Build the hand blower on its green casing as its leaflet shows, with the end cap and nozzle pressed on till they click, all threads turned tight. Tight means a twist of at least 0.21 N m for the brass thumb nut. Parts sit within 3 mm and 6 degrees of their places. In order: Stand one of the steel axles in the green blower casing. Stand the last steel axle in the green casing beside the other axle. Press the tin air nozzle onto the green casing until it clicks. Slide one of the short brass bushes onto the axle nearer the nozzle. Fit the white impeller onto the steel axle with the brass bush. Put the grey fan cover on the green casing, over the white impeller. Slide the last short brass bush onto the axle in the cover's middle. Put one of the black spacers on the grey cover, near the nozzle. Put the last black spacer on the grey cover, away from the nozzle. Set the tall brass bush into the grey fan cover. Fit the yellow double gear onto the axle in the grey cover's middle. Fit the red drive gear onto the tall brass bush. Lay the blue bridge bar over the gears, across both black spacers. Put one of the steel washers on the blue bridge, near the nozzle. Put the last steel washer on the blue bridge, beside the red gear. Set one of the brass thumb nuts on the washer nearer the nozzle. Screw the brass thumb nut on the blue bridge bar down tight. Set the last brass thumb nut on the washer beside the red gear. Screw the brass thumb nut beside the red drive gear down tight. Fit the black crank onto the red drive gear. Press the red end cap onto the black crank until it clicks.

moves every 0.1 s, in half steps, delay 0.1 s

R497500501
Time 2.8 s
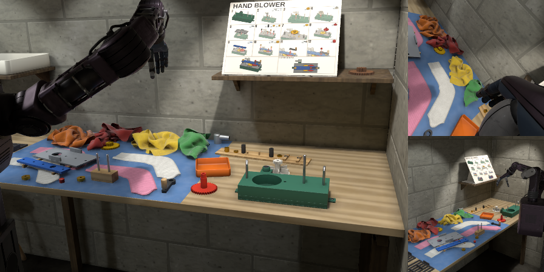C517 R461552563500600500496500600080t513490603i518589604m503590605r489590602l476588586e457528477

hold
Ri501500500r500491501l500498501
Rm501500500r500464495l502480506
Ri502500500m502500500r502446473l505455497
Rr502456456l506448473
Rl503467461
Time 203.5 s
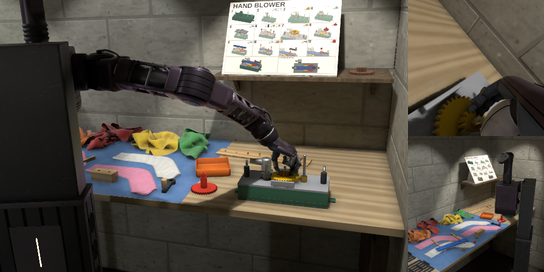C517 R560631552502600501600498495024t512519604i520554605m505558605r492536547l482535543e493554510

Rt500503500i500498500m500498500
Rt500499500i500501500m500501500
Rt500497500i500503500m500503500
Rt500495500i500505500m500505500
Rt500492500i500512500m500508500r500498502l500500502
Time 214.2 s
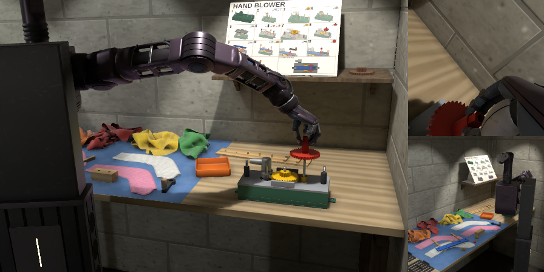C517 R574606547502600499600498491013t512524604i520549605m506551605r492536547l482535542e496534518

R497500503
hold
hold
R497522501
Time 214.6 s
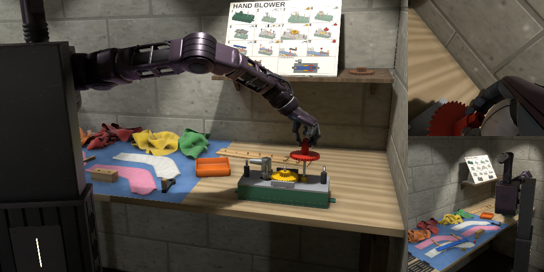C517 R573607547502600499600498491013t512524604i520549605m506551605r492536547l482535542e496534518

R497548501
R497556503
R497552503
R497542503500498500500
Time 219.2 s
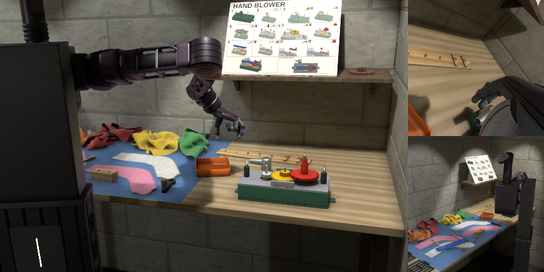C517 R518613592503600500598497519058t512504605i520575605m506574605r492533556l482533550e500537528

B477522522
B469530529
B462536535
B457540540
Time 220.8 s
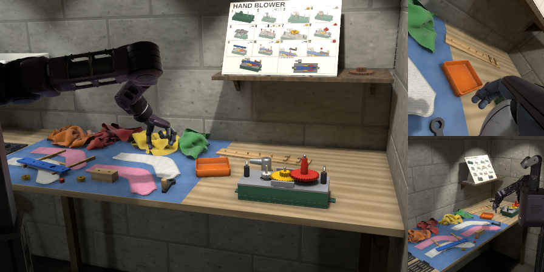C517 R461614578502600500588498547058t512504605i520575605m506574605r492533556l482533550e461538511

hold
hold
hold
hold
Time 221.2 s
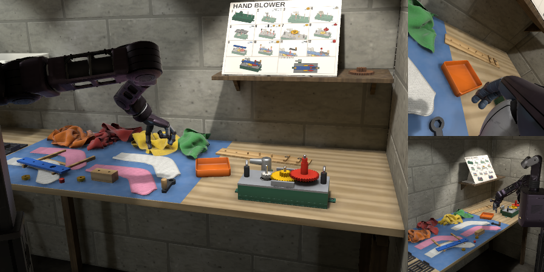C517 R460613578503600501589497546058t512504605i520575605m506574605r492533556l482533550e461537511

hold
R476504515500492500500
R455514531500484500500
R444534544500474500500
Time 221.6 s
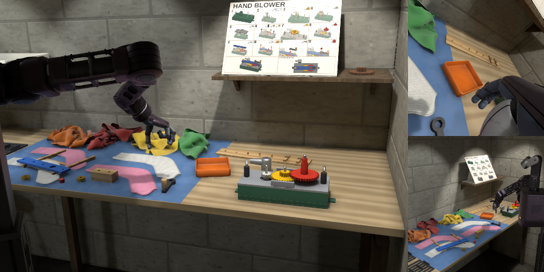C517 R460613578503600501588497547058t512504605i520575605m506574605r492533556l482533550e461538512

R437552550499466502500
R430558552499464502500
R421556548500468500500
R412548545500474500500
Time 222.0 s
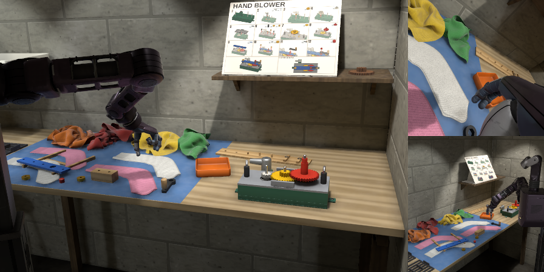C517 R446623589501600501574498567058t512504605i520575605m506574605r492533556l482533550e460544525

R405538540500478500500
R401528534500484500500
R395520532500488500500
R396512530500492500500
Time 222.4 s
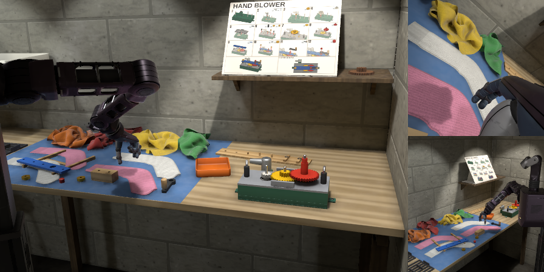C517 R425632598501600501562499579058t512504605i520575605m506574605r492533556l482533550e454553541

R396506529
R404500525501498503500e449522565
R412498521e440494572
R416496521500500500500e429468581
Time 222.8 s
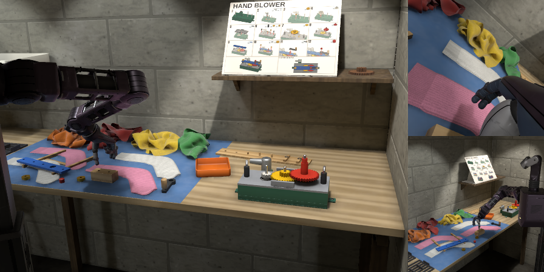C517 R404634605501600501559499581058t512504605i520575605m506574605r492533556l482533550e443561556

R411492523e415460582
R405488528e405466574
R398488529e400470564
R396490530e393474555
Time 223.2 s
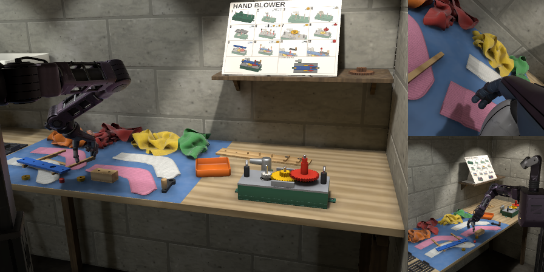C517 R384633610501600501559499581058t512504605i520575605m506574605r492533556l482533550e425554574

R395492532e386472546
R397496537e388482534
R398502540499498502500e396500522
R402514537499494502500
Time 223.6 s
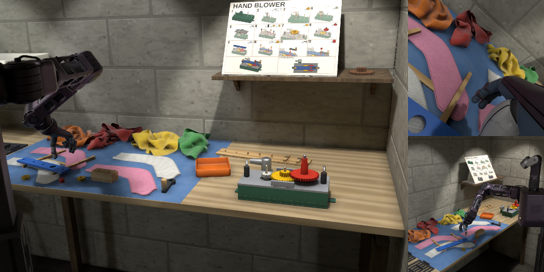C517 R362632618501600501559499581058t512504605i520575605m506574605r492533556l482533550e401549584

R408524537500492500500
R423528532500492500500
R443528522502494501500
R466520511502494501500
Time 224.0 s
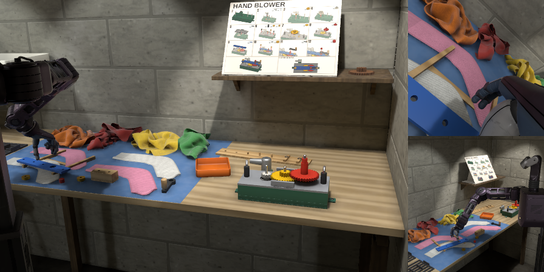C517 R344636626501600499556500583058t512504605i520575605m506574605r492533556l482533550e381555585

R488508504
R498500499
hold
hold
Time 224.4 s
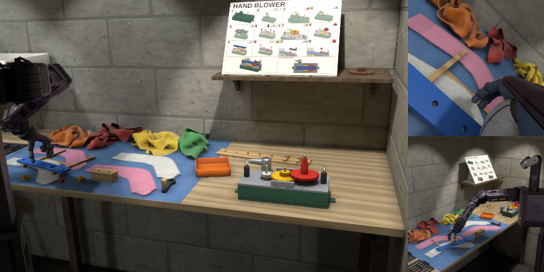C517 R338639629500600500553500585058t512504605i520575605m506574605r492533556l482533550e377558585

hold
hold
R501500496
hold
hold
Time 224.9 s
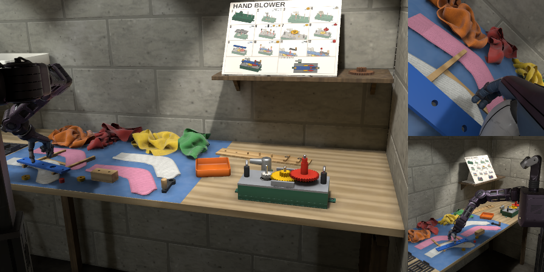C517 R338639628500600500553500585058t512504605i520575605m506574605r492533556l482533550e377558585

R499500497
R499516497500502500500
R499532497
R499530497
R499522497
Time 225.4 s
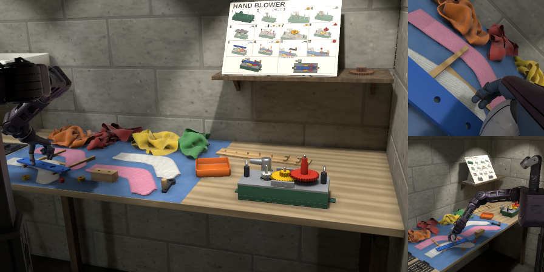C517 R338643628500600500554500584058t512504605i520575605m506574605r492533556l482533550e376561584

R499510497
hold
hold
Rt500505500i500495500m500495500
hold
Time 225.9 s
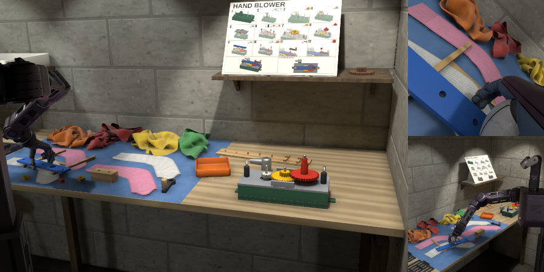C517 R338646628500600500554500584058t512504605i520575605m506574605r492533556l482533550e375563584

Rt500505500m500495500
Rt500504500i500495500m500495500
Rt500504500i500495500m500495500
Rt500504500i500495500m500495500
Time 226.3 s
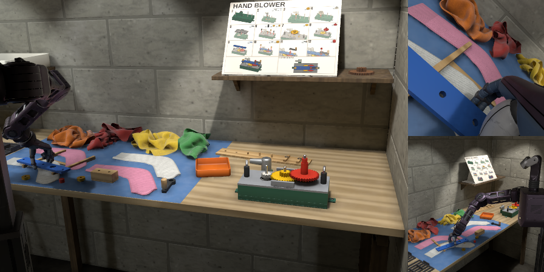C517 R338646628500600500554500584047t512509605i520569605m506569605r492533556l482533550e375563584

Rt500504500i500495500m500501500
Rt501500500i500499500m499500500
Rt501511499i499495499m500495499r500500499
Rt502523495i498489498m500488497r500500497l501500498
Rt502530492i498485497m500485496
hold
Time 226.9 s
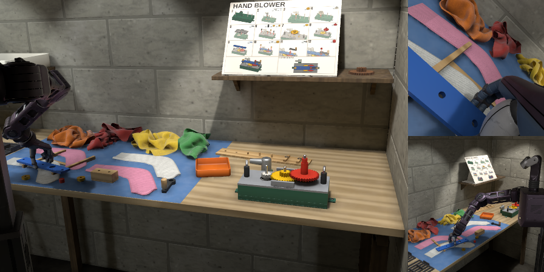C517 R338646628500600500554500584040t513512605i520565605m505565605r492533555l482533550e376563584

Rt502530491i499483496m499484495r500500498l501500498
Rr500500498
Rr500500498l500500498
Rm500485496r500500498l500500498
hold
Rr500500498l500501498
hold
R499496497
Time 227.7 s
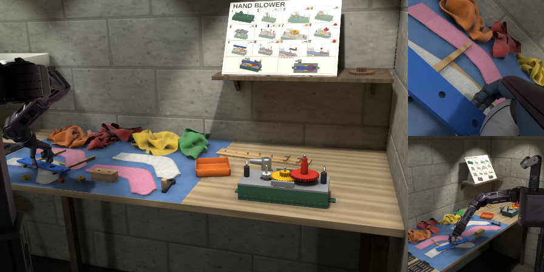C517 R338646628500600500554500584038t513514605i520564605m506565605r492533549l482534544e375563584

R499484497r500501499l500501499e501480503
R503470497
R518466492500498500500
R539468486499496502500
